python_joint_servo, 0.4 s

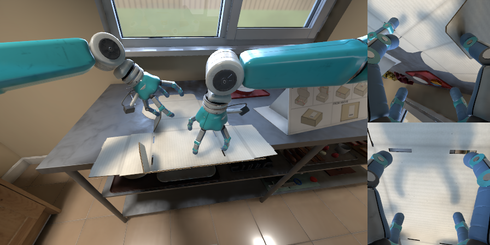R joints 55 33 -73 97 54 -81 -60, 428 -120 38, 14 0 -99, -70 70 -10, 115, tips 0 -65 123, 63 0 124, 0 64 124, -64 0 123. L joints 54 22 -53 71 77 -55 -44, 538 -6 106, 14 -63 -76, -1 77 -64, 100, tips 0 58 123, 56 0 123, 0 -56 123, -56 0 123. Torso joints 500. Base. Head -7 39. Camera 161 -11 324, 77 -10 -63, -13 -99 0
right.servo_j([0.965, 0.575, -1.270, 1.699, 0.942, -1.410, -1.053])
right.gripper.move(0.115)
right.move_thumb(0.000, -0.065, 0.123)
right.move_index(0.063, 0.000, 0.124)
right.move_middle(0.000, 0.064, 0.124)
right.move_ring(-0.064, 0.000, 0.123)
left.servo_j([0.950, 0.383, -0.919, 1.236, 1.338, -0.968, -0.768])
left.gripper.move(0.100)
left.move_thumb(0.000, 0.058, 0.123)
left.move_index(0.056, 0.000, 0.123)
left.move_middle(0.000, -0.056, 0.123)
left.move_ring(-0.056, 0.000, 0.123)
torso.move(0.500)
base.move(0.000, 0.000, 0.000)
head.move(-0.128, 0.680)

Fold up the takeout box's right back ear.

right.servo_j([0.970, 0.698, -1.183, 1.650, 1.053, -1.348, -1.169])
right.gripper.move(0.096)
right.move_thumb(0.000, -0.058, 0.124)
right.move_index(0.055, 0.000, 0.124)
right.move_middle(0.000, 0.056, 0.125)
right.move_ring(-0.055, 0.000, 0.124)
left.servo_j([1.052, 0.426, -1.033, 1.376, 1.270, -1.159, -0.797])
left.gripper.move(0.106)
left.move_thumb(0.000, 0.060, 0.123)
left.move_index(0.060, 0.000, 0.123)
left.move_middle(0.000, -0.060, 0.123)
left.move_ring(-0.059, 0.000, 0.123)
